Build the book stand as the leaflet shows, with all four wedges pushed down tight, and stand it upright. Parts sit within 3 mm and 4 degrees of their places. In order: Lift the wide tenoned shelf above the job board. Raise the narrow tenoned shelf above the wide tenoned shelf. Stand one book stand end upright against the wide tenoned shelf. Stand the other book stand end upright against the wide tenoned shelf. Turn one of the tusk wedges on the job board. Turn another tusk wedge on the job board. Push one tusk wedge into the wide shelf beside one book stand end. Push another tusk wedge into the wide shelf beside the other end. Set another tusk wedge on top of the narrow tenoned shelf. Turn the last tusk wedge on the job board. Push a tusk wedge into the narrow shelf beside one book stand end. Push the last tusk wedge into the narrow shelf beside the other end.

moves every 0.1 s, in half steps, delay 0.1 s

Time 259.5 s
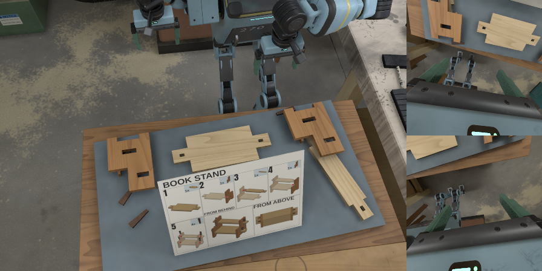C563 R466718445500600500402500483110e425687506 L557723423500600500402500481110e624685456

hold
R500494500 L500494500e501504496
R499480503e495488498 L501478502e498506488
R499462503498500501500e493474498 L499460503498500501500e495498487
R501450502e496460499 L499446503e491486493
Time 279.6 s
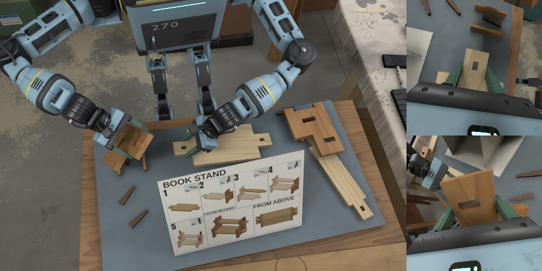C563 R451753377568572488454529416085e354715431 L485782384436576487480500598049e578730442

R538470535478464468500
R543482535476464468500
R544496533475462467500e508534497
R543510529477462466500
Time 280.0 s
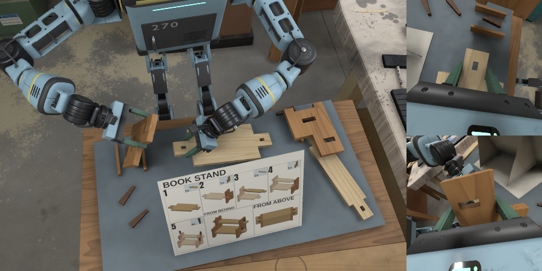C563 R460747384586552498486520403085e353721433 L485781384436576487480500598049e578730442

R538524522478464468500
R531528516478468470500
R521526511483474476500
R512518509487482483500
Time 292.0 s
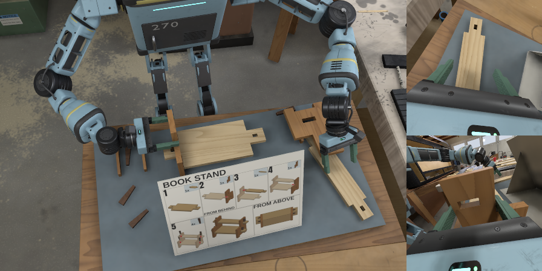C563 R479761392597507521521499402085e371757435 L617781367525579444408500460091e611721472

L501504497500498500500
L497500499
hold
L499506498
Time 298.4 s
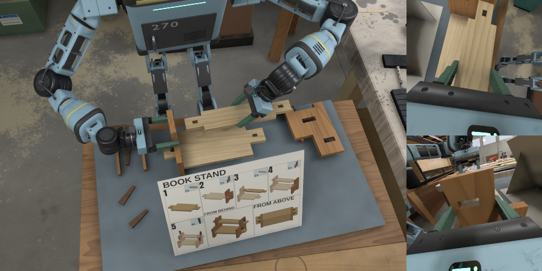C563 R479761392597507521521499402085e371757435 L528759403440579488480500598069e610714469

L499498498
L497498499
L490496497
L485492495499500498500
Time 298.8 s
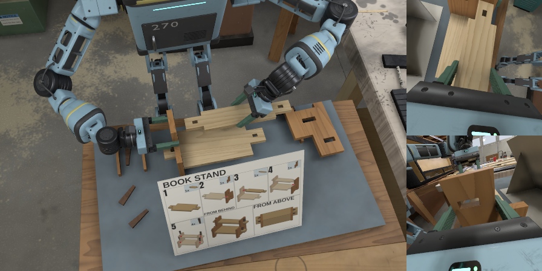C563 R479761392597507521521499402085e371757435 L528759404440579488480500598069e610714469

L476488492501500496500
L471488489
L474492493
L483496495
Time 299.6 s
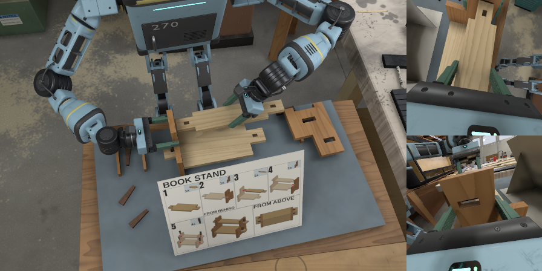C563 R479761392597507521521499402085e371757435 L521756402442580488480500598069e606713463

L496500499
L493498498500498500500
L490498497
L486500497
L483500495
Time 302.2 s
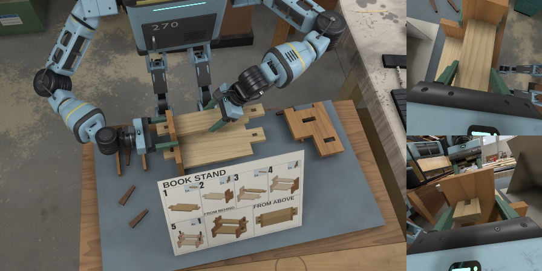C563 R478761392597507521521499402085e371757435 L505757399440579487479500598069e598714453

hold
hold
L499502498
L501498497
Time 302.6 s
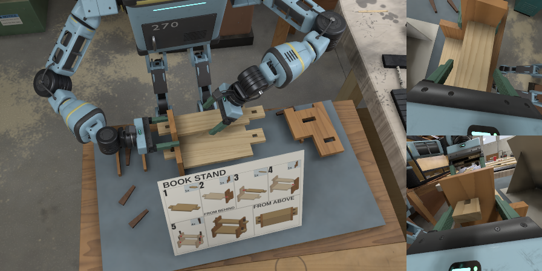C563 R479761392597508521522499402085e371757435 L505757399440579487479500598091e598714453

L506488498
L515474499500498500500
L538460499504494499500e520474520
L563452498507486495518e531466533
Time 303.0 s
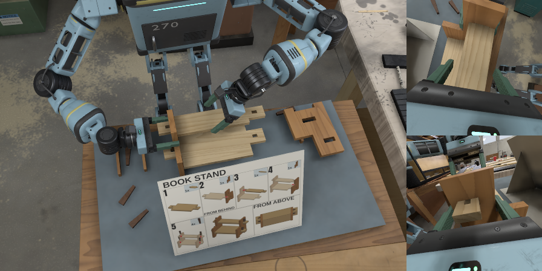C563 R479761392597508521522499402085e371757435 L508754399441579487478500598091e599713454

L587462494511474494500e537470544
L604480492514464491500e539476549
L615494488517458487500e534480547
L617506487519454487500e529486545
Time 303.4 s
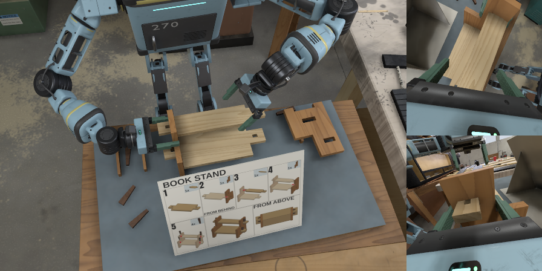C563 R479761392597508521522499402085e371757435 L528747398448584481457494590109e606706463

R493518498 L616514485521452488500e526490542
L618520485521452488500e518490532
L616524485519454487500
L614524486518454485500
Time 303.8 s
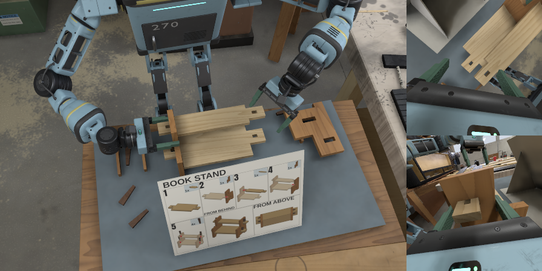C563 R479761392597508521521499402085e371757435 L554750395463591479428486568109e612704472

R493518498 L614530486520452486500
L614532486519452487500
L613538488519452487500
L608542488519454487500e497502491
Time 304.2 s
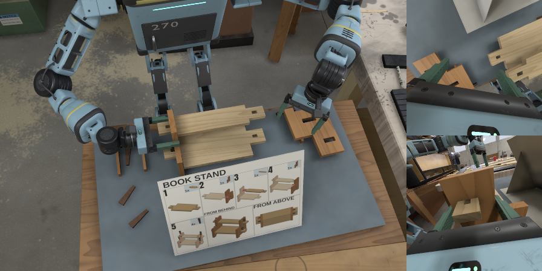C563 R479761392597508521521499402085e371756435 L579756393479596482408487536109e614704476

L607548489519454487500e493498486
L602550488519454487500
L592560490519454487500
L578570493519456487500
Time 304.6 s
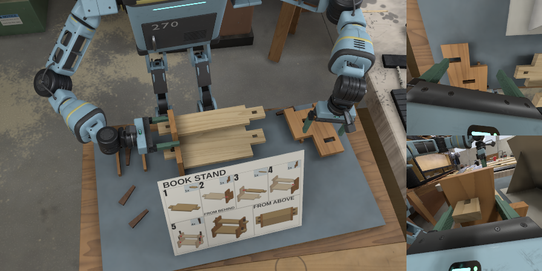C563 R479761392597508521521499402085e371756435 L602767391492599492400492500109e612705473

L556558495514466491500
L530542495508478493500
L512522498504488494500
L501508497501496497500
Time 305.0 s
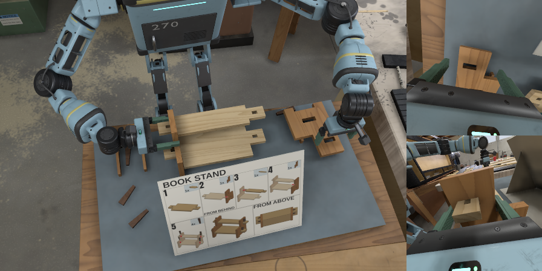C563 R479761392597508521521499402085e371756435 L613778391500600500403500477109e609710467

hold
hold
L497510499500502500497
L497522499
L498540501500500500497
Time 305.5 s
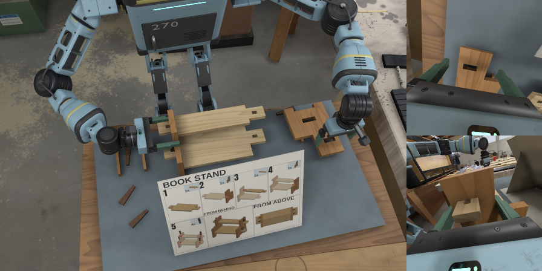C563 R479761392597508521521499402085e371756435 L613779391500600500403500477107e608710466

L497550499500500500496
L497550499
L497540499e496512495
L497526499
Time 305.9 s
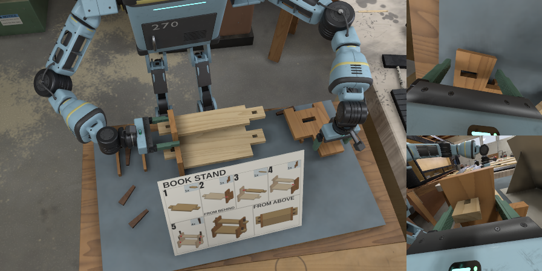C563 R479761392597508521521499402085e371756435 L613789391500600500403500477102e607715465

L497514499
L499506498
hold
hold
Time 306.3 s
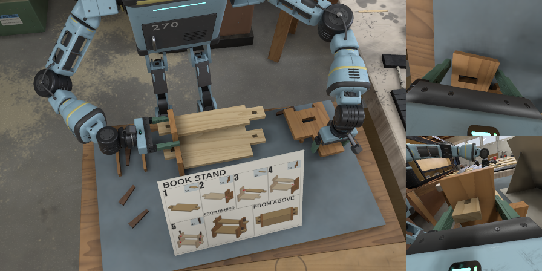C563 R479761392597508521521499402085e371757435 L613793391500600500403500477102e607716464

L497500499500500500497
hold
L499500498500500500497
hold
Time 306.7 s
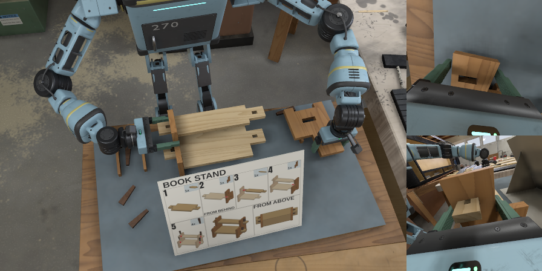C563 R479761392597508521521499402085e371757435 L613793391500600500403500477099e607716465

L499500498500500500497
hold
L497500499500500500497
hold
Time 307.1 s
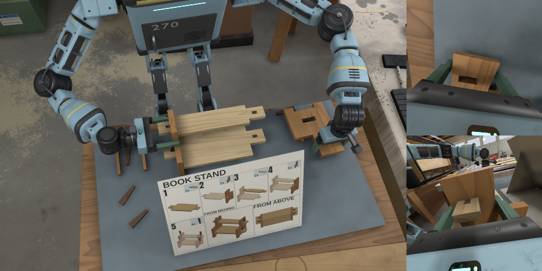C563 R479761392597508521521499402085e371757435 L613793391500600500403500477094e607716464

L499500498500500500497
hold
L500500500500500500497
hold
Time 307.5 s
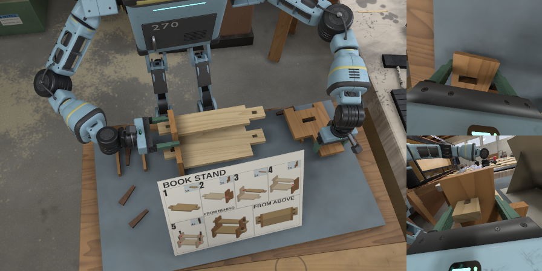C563 R479761392597508521521499402085e371757435 L613793391500600500403500477088e607716465

L497500499500500500497
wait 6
L497502499
hold
hold
L497492499
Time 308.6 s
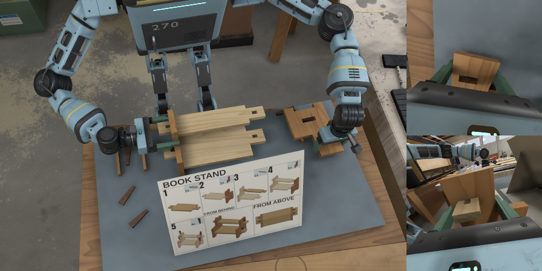C563 R479761392597508521521499402085e371757435 L612793391500600500403500477085e607716465

L498480501
L499458503
L498438507
L497422514
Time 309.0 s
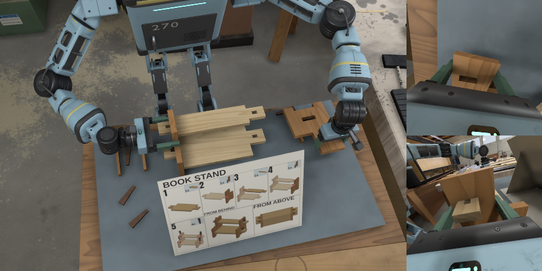C563 R479761392597508521521499402085e371757435 L612786392500600499403500477085e608714466

L496416518e516458522
L494414519
L492414520502498499500
L492418518501490497500
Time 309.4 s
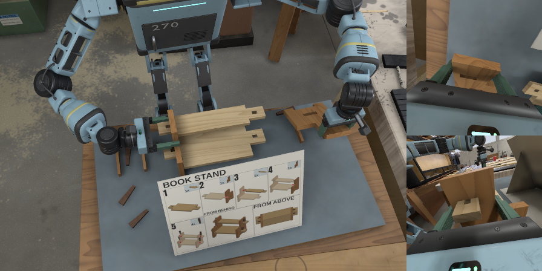C563 R479761392597508521521499402085e371757435 L611769396500600499403500477085e612706472

L488424515499480496500
L481432511495466493500
L474442510495456491500
L464452511494450489500e501476508
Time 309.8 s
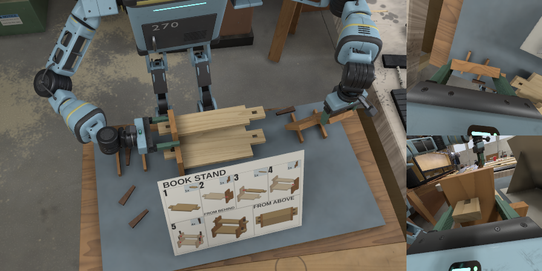C563 R479761392597508521521499402085e371757435 L608753399504600497409503459085e614701477

L456458514494448489500e499472509
L451466518494448489500
L449474519494448489500
L446482520494448489500
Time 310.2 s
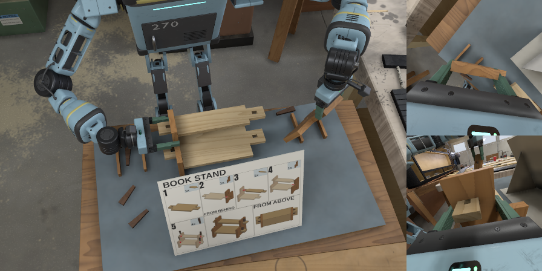C563 R479761392597508521521499402085e371756435 L599745403514599496432507427085e614695478

L444484521492448490500
L444490521493448492500
L443498519495448491500e485484478
L442506517494448489500
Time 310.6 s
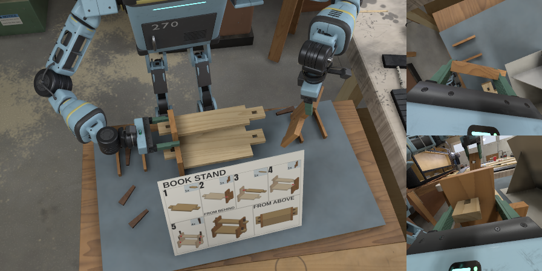C563 R479761392597508521522499402085e371756435 L587742407523597498465506407085e612693476

L443514514494448489500
L450524510492448490500
L459534504493452492500
L472532500495464493500
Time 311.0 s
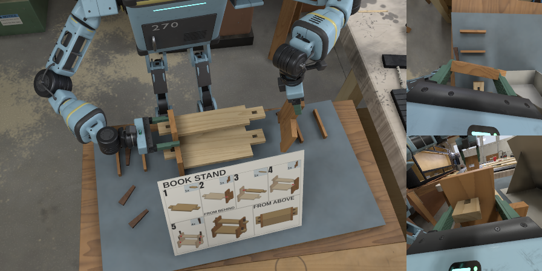C563 R479761392597508521522499402085e371757435 L576747410531595503503502400085e608692469

L484524497496476495500
L492512496499486498500
L497502497500496500500
hold
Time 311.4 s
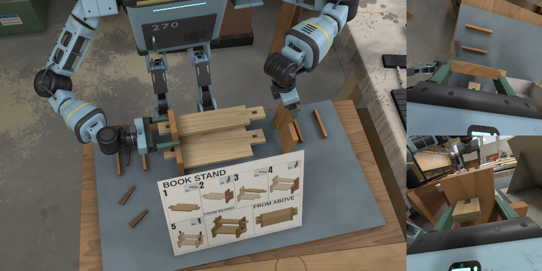C563 R479761392597508521522499402085e371757435 L573751410533594507520500402085e605693464

hold
R490518497 L490498497499500498490
R489520498499500503500 L479496495501500496490e486488486
R486520497499500498500 L463494492500500494490
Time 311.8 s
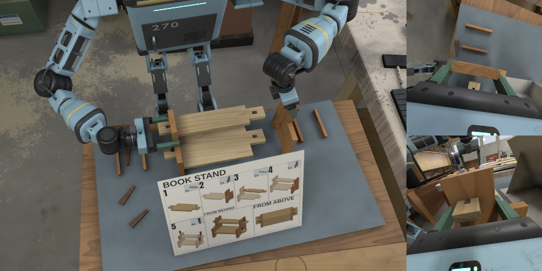C563 R479761392597508521522499402085e371757435 L572751410533594507519500402085e605693464

R484522497501500497500 L453494489500500494500
R484522497501500497500 L449498489502498493500
R484522497499500498500 L451502488501498491500e456482461
R486522497500500500500 L461504491e462476471
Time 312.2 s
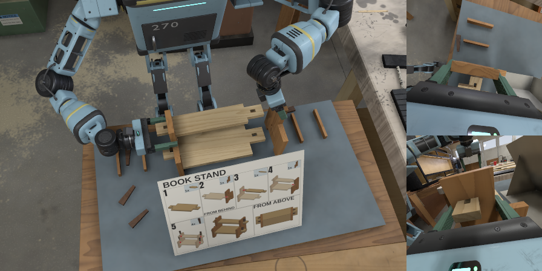C563 R478761392598502522522499402085e371759436 L562751408538592508520500402085e598691457

L474502493499500496500e474484482
R491522499499500503500 L488504496e486492490
hold
L499498498500500500500
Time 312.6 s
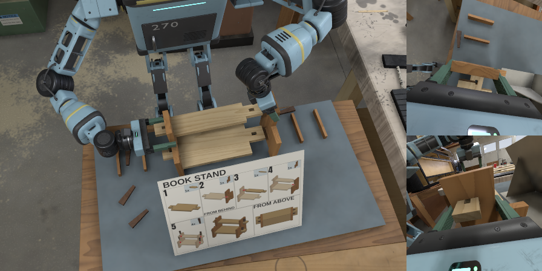C563 R477761391598499522522499402085e372759437 L558752407541591508520499402085e593688452

L499498498
hold
L493496498
L489494500499498498500
L484494497
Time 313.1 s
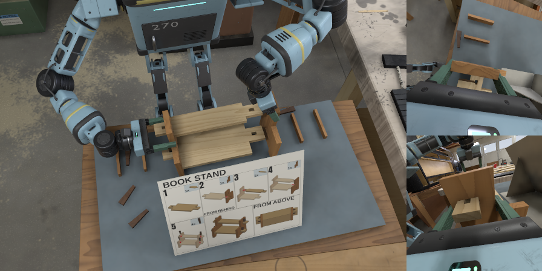C563 R477761391598499522522499402085e372759437 L558752407540591508520500402085e592688452

L482494496502498499500e484488491
L480496497e482482492
L482498496e483480494
L483500495e485488493
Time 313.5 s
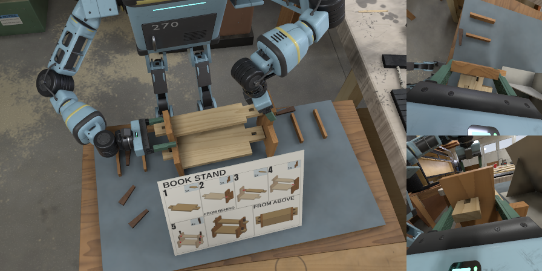C563 R477761391598499522522499402085e371760437 L554750407541591509522500402085e589685450

L485496493
L483498494
R496522499 L482500496
L479500495
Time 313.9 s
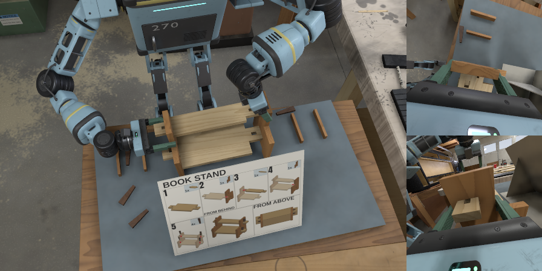C563 R476761391598499522522499402085e371760437 L551751406541591509522500402085e586684448

L476500494
L474500493
L474500493
R497522499498500507500 L481504494
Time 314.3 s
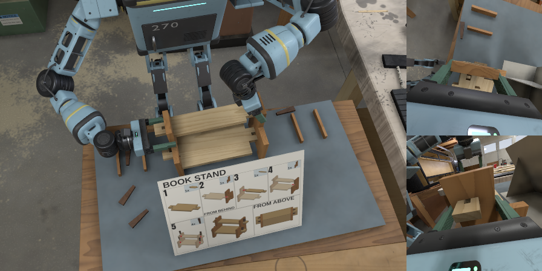C563 R476761391598499522522499402085e371760437 L546751405541591509522500402085e583684446

R500522500 L485506495499500503500
R503520501497500510500 L488508496
R505518502497500510500 L488508496
R509516501497500510500 L490506495499500503500
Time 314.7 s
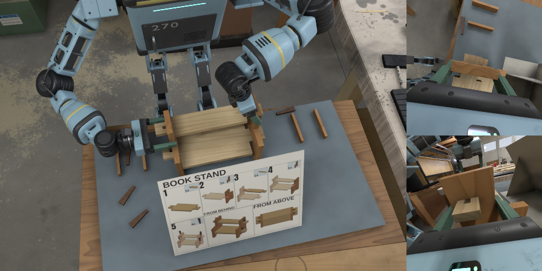C563 R477761392598501522522499402085e371759437 L543752405540591509522500402085e581685444

R510516503497500510500 L490502495
R510514503496500508500 L490500497
R510510503496500506500 L490500497
R507508502
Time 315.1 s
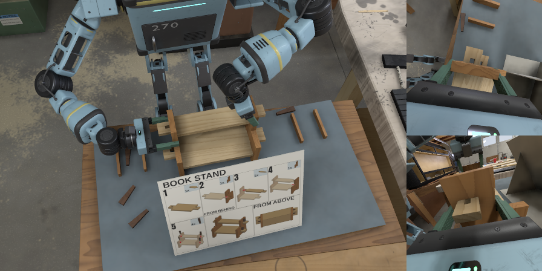C563 R479761392597506521522499402085e371758435 L541754404539591509522500402085e580686443

R507506502497500503500 L493498498
R507504502
hold
hold
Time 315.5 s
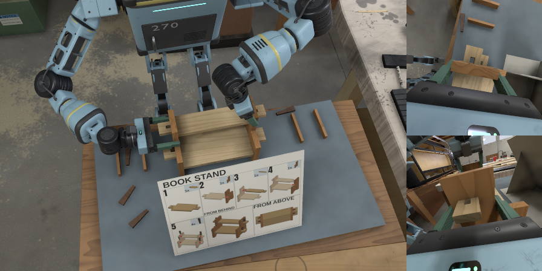C563 R479761392597508521522499402085e371757435 L541754404540591508521500402085e579686443

R507504502498500501525 L492500496499498504525
hold
hold
hold
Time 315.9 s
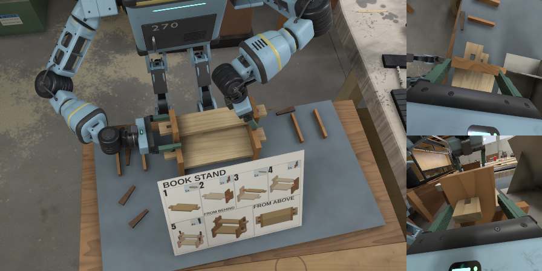C563 R480761392597508521522499402109e372758435 L540754403539592508521500402107e579686443

L501502502
hold
R493500498 L498494501
R480500497 L493482498
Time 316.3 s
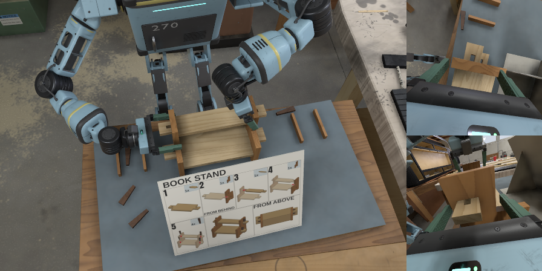C563 R480762392597508521522498402110e372758435 L540754404538592508522500402110e579686443

R459500492501502504500e474480510 L490464495503504501500
R435502485501506508500e459468515 L492446490504510505500e493468509
R418508473503514520500e445454518 L513446489507520514500e513458525
R410524458509524535500e439440518 L549468493515536524500e550482539
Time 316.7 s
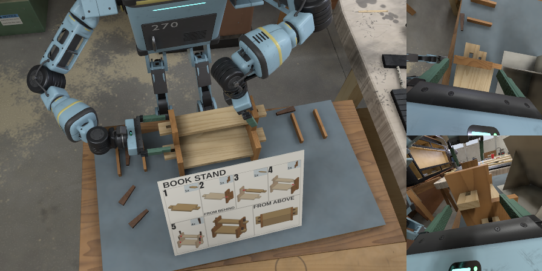C563 R469762389598513518518500402110e366754437 L538744402536593508516502401110e578682444

R412534441509534548486e444430510 L578496499518546532486e580516550
R417542424509540554500e459430498 L595524510519552535500e593540555
R420548416511542558500 L597546520521554535500e587552558
R421550412511542558500 L593554528521554535500
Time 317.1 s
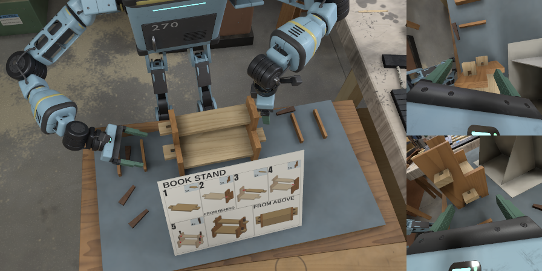C563 R451770375588547495490508401096e355740439 L556746403516598512479515403096e593683454

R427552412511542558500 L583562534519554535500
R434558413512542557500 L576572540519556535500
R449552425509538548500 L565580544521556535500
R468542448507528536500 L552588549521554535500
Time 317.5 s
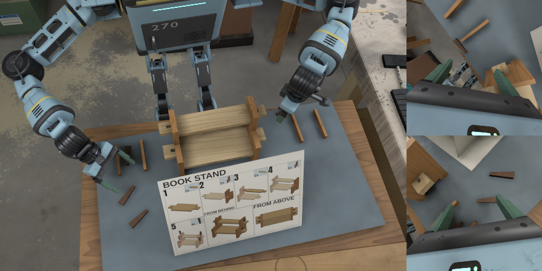C563 R435781356556579477457504410096e357732432 L573760411497597523438516423096e607696466

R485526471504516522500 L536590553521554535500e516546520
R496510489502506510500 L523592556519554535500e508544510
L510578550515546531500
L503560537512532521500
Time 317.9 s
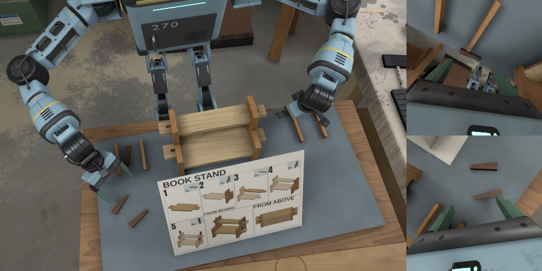C563 R432785351542587474448500415096e363731427 L580779423485590541411506455096e611707470

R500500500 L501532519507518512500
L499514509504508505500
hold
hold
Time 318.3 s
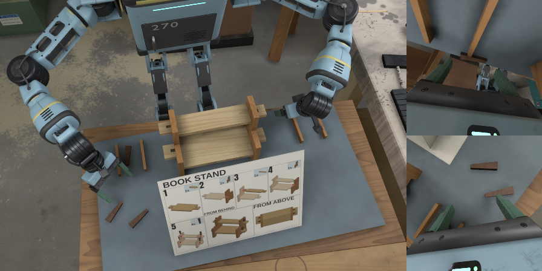C563 R432786351542587474448500415096e363731426 L580786427483587547406500467096e611712470

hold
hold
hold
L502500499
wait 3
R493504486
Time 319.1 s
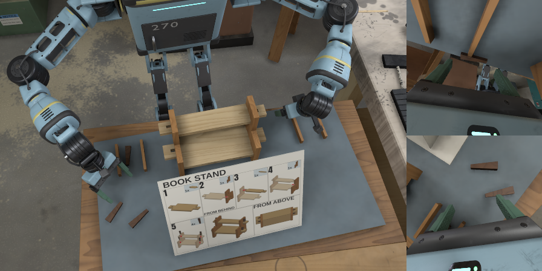C563 R432786351543587474448500415096e363731426 L581786427483587547406500466096e611712470

R481506466
R472510446500502500500 L500500500
R468512435
R470512443500502500500
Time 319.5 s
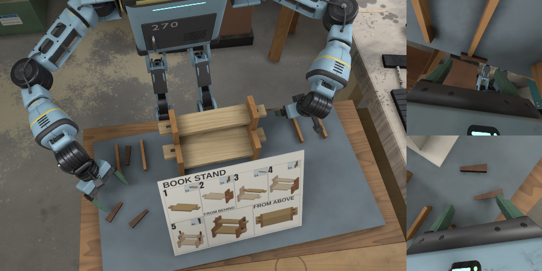C563 R428787342542587474447500415096e366732424 L581786427483587547406500466096e611712470

R478508457
R487504477
hold
hold
